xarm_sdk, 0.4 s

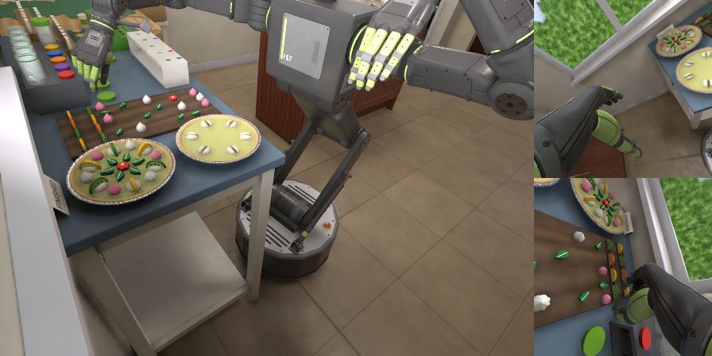R 563 -340 949, 17 -22 -96, 76 65 -1, 20, tips 15 22 124, 15 71 125, 6 44 74, -10 40 66, -21 39 60. L 297 306 1146, 0 0 -100, -100 0 0, 96, tips 15 12 123, 21 -106 124, 4 -106 125, -13 -107 122, -28 -104 102. Base. Camera 814 513 1339, -57 -47 -68, -69 72 8
right.set_servo_cartesian([562.5, -339.6, 948.7, -179.2, 16.1, 130.5])
right.set_gripper_position(179)
right.move_thumb(15.1, 22.3, 124.0)
right.move_index(15.4, 71.3, 125.0)
right.move_middle(6.0, 43.8, 74.5)
right.move_ring(-9.7, 40.2, 65.7)
right.move_little(-21.4, 39.0, 60.0)
left.set_servo_cartesian([297.2, 306.3, 1145.6, 179.9, 0.0, -90.0])
left.set_gripper_position(850)
left.move_thumb(15.1, 12.0, 123.1)
left.move_index(21.1, -105.7, 124.2)
left.move_middle(4.0, -106.2, 125.3)
left.move_ring(-12.5, -106.9, 121.5)
left.move_little(-28.1, -104.4, 102.2)
base.move(0.0, 0.0, 0.0)

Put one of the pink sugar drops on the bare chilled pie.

right.set_servo_cartesian([573.2, -349.0, 928.0, -179.6, 19.3, 130.4])
right.set_gripper_position(180)
right.move_thumb(15.2, 22.1, 124.0)
right.move_index(15.3, 71.3, 124.9)
right.move_middle(6.0, 43.8, 74.6)
right.move_ring(-9.8, 40.3, 66.3)
right.move_little(-21.2, 39.0, 60.1)
left.set_servo_cartesian([297.4, 306.4, 1145.6, 180.0, 0.0, -90.0])
base.move(0.0, 0.1, 0.0)
